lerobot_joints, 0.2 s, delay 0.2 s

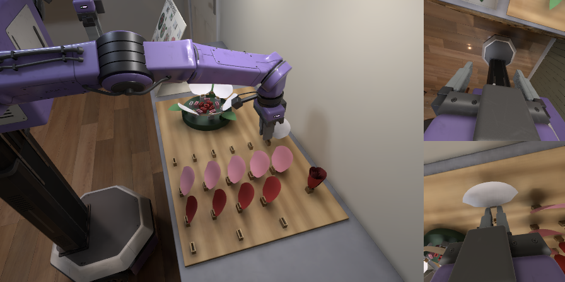R joints 99 12 35 35 -18 -78 33, 698 -260 59, 9 0 -100, -3 -100 0, 13. L joints 160 40 58 139 -16 -84 99, 271 107 257, 0 0 -100, 0 -100 0, 94. Torso joints 761. Base. Camera 386 -716 557, 21 68 -71, 95 -30 -1
{"right_j1.pos": 98.9, "right_j2.pos": 12.4, "right_j3.pos": 35.1, "right_j4.pos": 35.2, "right_j5.pos": -18.2, "right_j6.pos": -77.6, "right_j7.pos": 32.9, "right_grip.pos": 14, "left_j1.pos": 160.0, "left_j2.pos": 40.3, "left_j3.pos": 57.9, "left_j4.pos": 139.3, "left_j5.pos": -16.1, "left_j6.pos": -84.2, "left_j7.pos": 99.0, "left_grip.pos": 100, "t1.pos": 760.6, "forward.pos": 0.0, "left.pos": 0.0, "turn_left.pos": 0.0}

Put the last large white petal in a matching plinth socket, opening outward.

{"right_j1.pos": 110.4, "right_j2.pos": 18.1, "right_j3.pos": 41.0, "right_j4.pos": 53.6, "right_j5.pos": -24.2, "right_j6.pos": -78.6, "right_j7.pos": 17.8, "right_grip.pos": 10, "left_j1.pos": 159.9, "left_j2.pos": 40.3, "left_j3.pos": 57.9, "left_j4.pos": 139.3, "left_j5.pos": -16.3, "left_j6.pos": -84.0, "left_j7.pos": 99.0, "left_grip.pos": 100, "t1.pos": 761.4, "forward.pos": -0.1, "left.pos": 0.0, "turn_left.pos": 0.0}
